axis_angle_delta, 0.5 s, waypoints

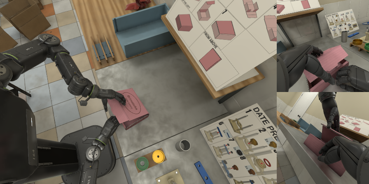R 383 36 845, 41 51 -76, 63 44 64, 4, tips 12 31 104, 17 48 105, 4 48 105, -11 48 102, -23 50 92. L 419 67 943, 12 -50 -86, -99 2 -15, 81, tips 13 10 104, 18 -86 105, 3 -89 105, -10 -90 102, -23 -87 86. Base. Camera 464 -192 1641, 12 38 -92, 94 -34 -2

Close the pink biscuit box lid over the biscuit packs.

right position: 0.0 0.0 0.0; gripper: 0.5; thumb: 0.0 0.0 0.0; index: 0.0 -0.1 0.0; middle: 0.0 0.0 0.0; ring: 0.0 0.1 0.0; little: 0.0 0.0 0.0
left position: 3.0 0.7 0.1; rotation: 0.03 1.00 0.00 8.5; gripper: 6.4; thumb: 0.0 -1.3 0.1; index: 0.0 1.5 0.0; middle: 0.0 0.4 0.0; ring: 0.0 0.0 0.0; little: 0.0 1.4 0.5
base: 0.0 0.0 0.0
